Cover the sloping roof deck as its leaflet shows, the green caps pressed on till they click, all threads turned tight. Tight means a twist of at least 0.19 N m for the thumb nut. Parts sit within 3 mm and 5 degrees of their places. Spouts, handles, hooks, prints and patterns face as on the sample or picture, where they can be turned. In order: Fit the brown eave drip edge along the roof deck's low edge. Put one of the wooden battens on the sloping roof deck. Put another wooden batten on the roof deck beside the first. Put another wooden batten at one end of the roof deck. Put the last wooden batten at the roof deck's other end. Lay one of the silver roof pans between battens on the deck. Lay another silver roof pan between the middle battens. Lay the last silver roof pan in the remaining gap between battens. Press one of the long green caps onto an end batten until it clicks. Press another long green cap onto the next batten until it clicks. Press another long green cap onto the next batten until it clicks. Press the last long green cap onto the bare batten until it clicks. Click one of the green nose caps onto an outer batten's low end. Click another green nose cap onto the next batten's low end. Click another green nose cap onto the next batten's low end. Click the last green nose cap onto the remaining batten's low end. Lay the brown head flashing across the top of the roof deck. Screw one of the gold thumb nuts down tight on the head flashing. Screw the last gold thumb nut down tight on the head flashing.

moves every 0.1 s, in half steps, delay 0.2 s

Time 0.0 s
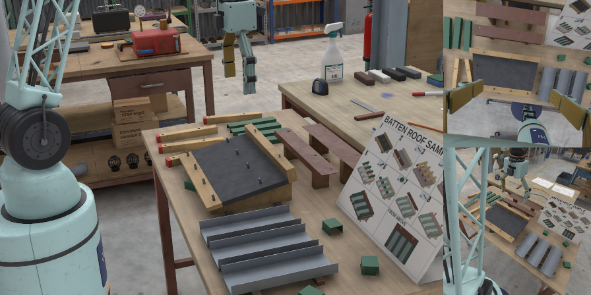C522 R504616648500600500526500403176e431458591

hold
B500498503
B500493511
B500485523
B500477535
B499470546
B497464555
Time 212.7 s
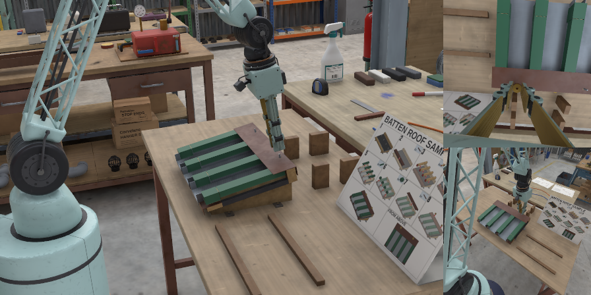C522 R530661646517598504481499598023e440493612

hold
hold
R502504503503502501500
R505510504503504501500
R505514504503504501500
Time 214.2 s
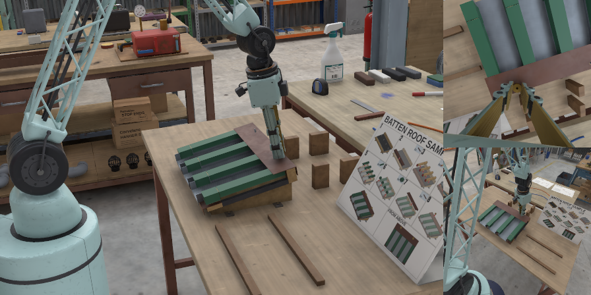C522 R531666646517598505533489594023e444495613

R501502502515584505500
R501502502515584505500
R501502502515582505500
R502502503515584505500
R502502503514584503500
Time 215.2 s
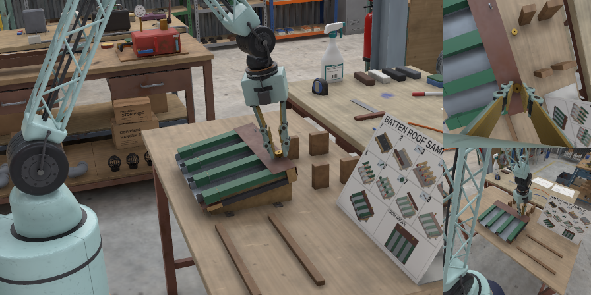C522 R531667646517598506593486467023e444495613

R502502503515584505500
R502502503515582505500
R501502502515582505500
R501502502517584503500
R501502502517584503500
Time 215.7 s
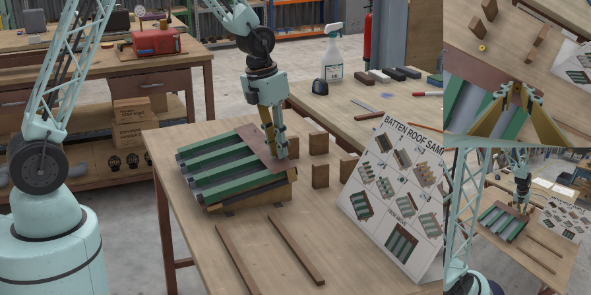C522 R531667647517599505550496413023e444495613

R501502502515584505500
R502502503515584505500
R501502502515582505500
R501502502517582503500
R501502502517584503500
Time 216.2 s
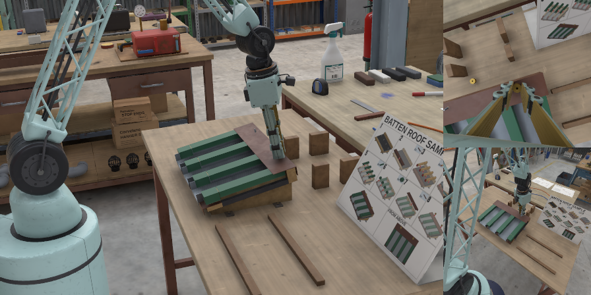C522 R531667647517598505468510406023e444495613

R501502502515584505500
R501502502515582505500
R501502502517582503500
R501502502517584503500
R501502502515584505500
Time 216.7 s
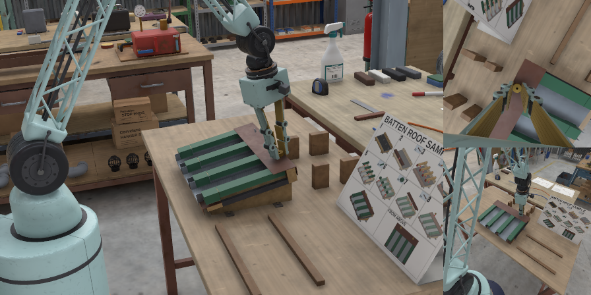C522 R531667647517598505412517457023e444495613

R501502502515582505500
R501502502515582505500
R501502502515584505500
R501502502515584505500
R501502502515580505500
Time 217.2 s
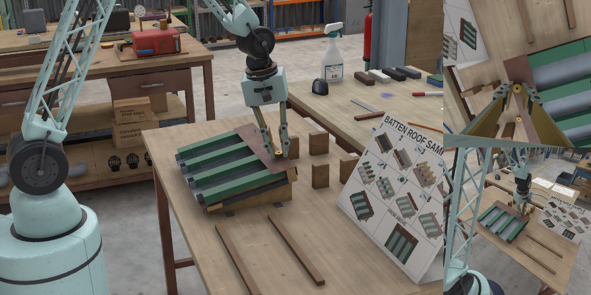C522 R531667647517598505407515533023e444495613

R501502502514566503500
R501502502509548503500
R501502502506526501500
hold
hold
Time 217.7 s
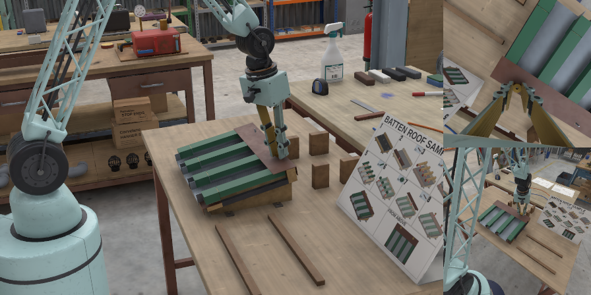C522 R531667647517598505441506581023e444495613

hold
hold
R501502502500500500510
R501502502500500500508
hold
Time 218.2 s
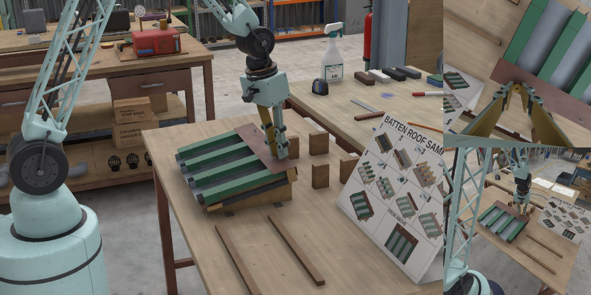C522 R531667647517598505443506582024e444495613

hold
R500498500500496500500
R500500500497478499500
R500500500492458498500
R500500500489438498500
